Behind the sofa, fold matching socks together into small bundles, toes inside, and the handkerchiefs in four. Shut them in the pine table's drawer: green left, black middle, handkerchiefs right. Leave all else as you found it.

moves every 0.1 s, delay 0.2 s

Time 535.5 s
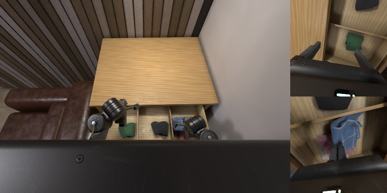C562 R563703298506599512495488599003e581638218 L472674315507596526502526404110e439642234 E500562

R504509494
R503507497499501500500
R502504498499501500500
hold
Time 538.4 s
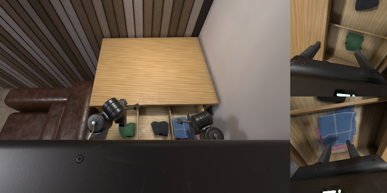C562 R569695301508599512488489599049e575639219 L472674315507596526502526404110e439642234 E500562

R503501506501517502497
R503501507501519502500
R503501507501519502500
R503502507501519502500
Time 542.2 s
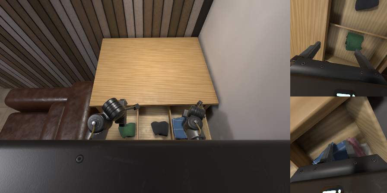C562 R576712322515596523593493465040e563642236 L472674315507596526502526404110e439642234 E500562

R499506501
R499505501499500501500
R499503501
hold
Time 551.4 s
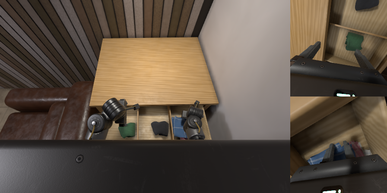C562 R577718324515596522596490474024e562642239 L472674315507596526502526404110e440642234 E500562

R506503499499504499500
R506503499499505498495
R506503499499505497500
R505502499499504497497
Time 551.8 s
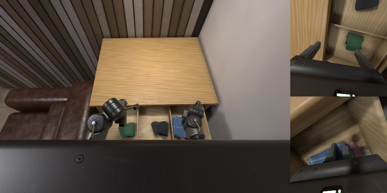C562 R579718324518596520594489469014e563642240 L472674315507596526502526404110e440642234 E500562

R505503499499504497500
R505503499499504497500
R504503499499504496500
R503503499499503497500
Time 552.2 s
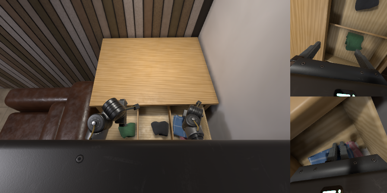C562 R580718324522596518592486464011e564642242 L472674315507596526502526404110e440642234 E500562

R502503499
hold
hold
R501498499500500500500
R501492499501499501500
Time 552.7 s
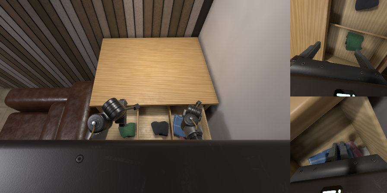C562 R580718323525595517591484461011e565642243 L472674315507596526502526404110e440642234 E500562

R500486499502497502500
R499483497501495502503
R498483494500495502500
R497484493499494501504
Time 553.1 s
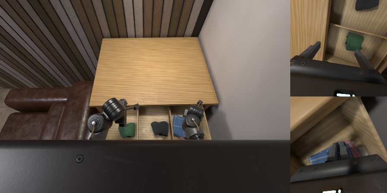C562 R580713322522596520592486465011e566642239 L472674315507596526502526404110e439642234 E500562

R496486491498494501500
R497486491498493500500
R497489491498494500500
R498493493499496499500
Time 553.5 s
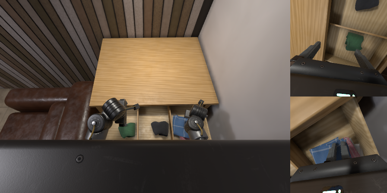C562 R579707319519596520595487473015e571642235 L472674315507596526502526404110e439642234 E500562

R499496496499498500500
hold
hold
hold
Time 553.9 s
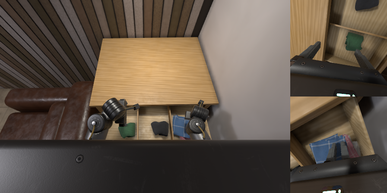C562 R578705317518596519596486477015e573642233 L472674315507596526502526404110e439642234 E500562

R499494497501499500500
R498488493502498501497
R496480487504496502500
R494476483505495502500
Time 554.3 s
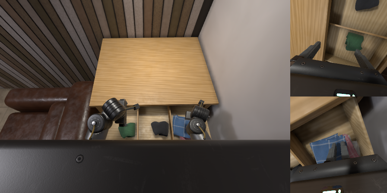C562 R578703316518596520597487478015e575641231 L472674315507596526502526404110e439642233 E500562

R492475479506494502500
R491478477506494501500
R490483474506495501500
R489488472507495500497
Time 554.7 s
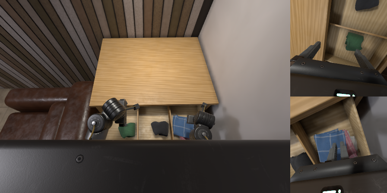C562 R575693308513595529598491485012e579639219 L472674315507596526502526404110e439642234 E500562

R488491470507496500500
R487493469507496499500
R487494470507496499500
R487495470506496499500
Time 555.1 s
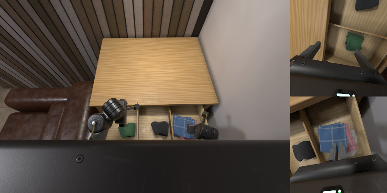C562 R570689296511592538599492490007e580634203 L472674315507596526502526404110e439642234 E500562

R486496469505497499500
R485498470504497499503
R485499470503498499503e497483472
R485500469501498500503e497483475
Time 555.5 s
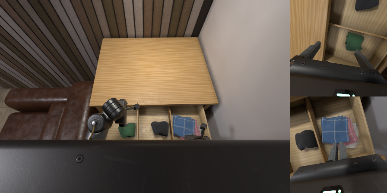C562 R565687284511588546599491494007e579627189 L472674315507596526502526404110e439642234 E500562

R485500469500498501496e497483476
R483501469499498502490
R483501469498498503500
R482502468497497503500
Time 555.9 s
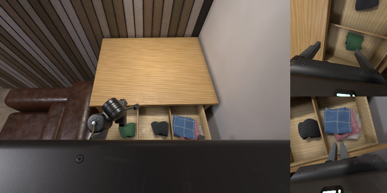C562 R558687272508588547600492497010e577620179 L472674315507596526502526404110e439642234 E500562

R482503468496497504500
R483505469495498504500
R484511471492499505500
R485517474490499504500
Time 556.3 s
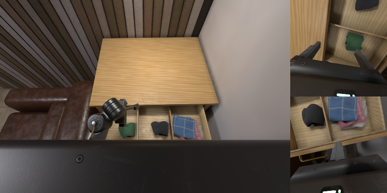C562 R551688259502591542600497501000e578613172 L472674315507596526502526404110e439642234 E500562

R489518480490499503500
R492515487491500503500
R497510494494500502500
hold
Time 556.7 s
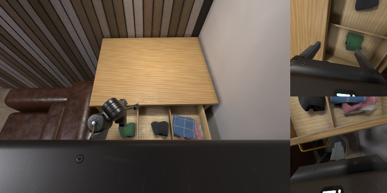C562 R547695250498595530600502502000e579613173 L472674315507596526502526404110e439642234 E500562

hold
hold
R499502500
R498505500
